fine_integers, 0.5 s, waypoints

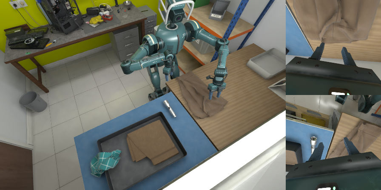R 338 -190 179, 14 8 -99, -51 86 0, 66. L 641 27 133, 35 -8 -93, 21 98 -1, 56. Base. Camera 903 -668 1021, -50 21 -84, 44 90 -4
33790,-18999,17936,-7823,28786,653,6586,64082,2693,13262,2912,27613,-683,5631,0,0,0

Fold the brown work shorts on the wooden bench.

33818,-18996,17951,-7821,28786,653,6586,67475,1599,4261,2256,25610,-867,4631,3,8,0
